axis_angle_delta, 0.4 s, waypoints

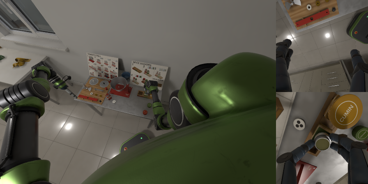R 501 -402 900, 0 2 -100, -99 16 1, 32, tips 0 -25 145, 12 24 147, -12 24 147. L 718 244 1141, 4 1 -100, -94 -34 -4, 126, tips 0 75 145, 12 -74 147, -12 -74 147. Base. Camera 94 -35 1802, 43 -26 -86, -52 -86 0

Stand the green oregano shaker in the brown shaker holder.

right position: 0.0 0.0 -0.3; gripper: 1.7; thumb: 0.0 0.3 0.0; index: 0.0 -0.2 -0.1; middle: 0.0 -0.2 0.0
left position: 0.0 0.0 0.0
